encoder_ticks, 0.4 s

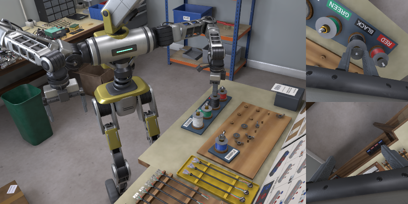R joints -13 127 21 118 -56 78 -145, 352 -305 291, 0 0 -100, 0 100 0, 110. L joints 105 106 -115 132 -101 85 -103, 252 400 109, 0 0 -100, -76 65 0, 27. Torso joints 420. Base. Camera 1229 -304 868, -77 29 -56, 39 92 -7
1897,3494,2289,3386,1415,2932,401,110,3240,3257,735,3550,901,3010,876,27,420,0,0,2048

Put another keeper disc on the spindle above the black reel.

1897,3496,2290,3387,1416,2932,402,110,3232,3260,729,3545,894,2998,869,0,420,0,0,2048
